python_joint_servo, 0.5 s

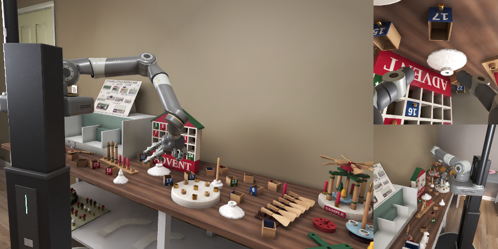R joints 44 76 -52 99 -58 -103 -44, 262 -462 143, 51 27 -82, -46 89 0, 60, tips 0 -43 176, 30 124 157, 0 40 178, -30 124 157. Torso joints 935. Base. Camera -848 -867 517, 95 28 -16, 29 -96 5
arm.servo_j([0.770, 1.327, -0.907, 1.733, -1.019, -1.794, -0.776])
arm.gripper.move(0.060)
arm.move_thumb(0.000, -0.043, 0.176)
arm.move_index(0.030, 0.124, 0.157)
arm.move_middle(0.000, 0.040, 0.178)
arm.move_ring(-0.030, 0.124, 0.157)
torso.move(0.935)
base.move(0.000, 0.000, 0.000)

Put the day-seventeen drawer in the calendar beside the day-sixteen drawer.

arm.servo_j([0.869, 1.462, -0.918, 1.534, -1.044, -1.854, -0.846])
arm.move_thumb(0.000, -0.044, 0.176)
arm.move_index(0.030, 0.124, 0.158)
torso.move(0.934)
